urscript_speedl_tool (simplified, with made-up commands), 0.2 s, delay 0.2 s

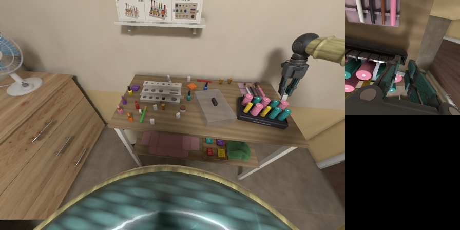R 626 451 544, 14 96 -25, 94 -21 -26, 21. Camera 582, 0 77 64, 100 0 0

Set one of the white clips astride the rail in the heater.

speedl(in_tool([0.002, 0.003, 0.017, 0.07, 0.00, -0.01]), a=5)
rq_move(228)
